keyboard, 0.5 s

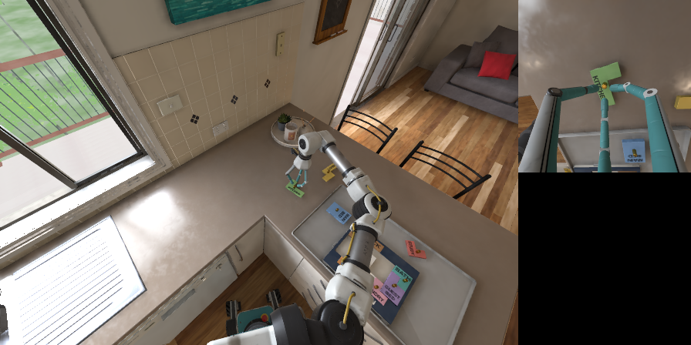R 199 897 603, -6 100 -6, 100 6 3, 25, tips 0 -19 199, 16 9 199, -16 9 200. Base. Camera 959, 0 80 60, 100 0 0

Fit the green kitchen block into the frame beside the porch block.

> a1 f28 s1
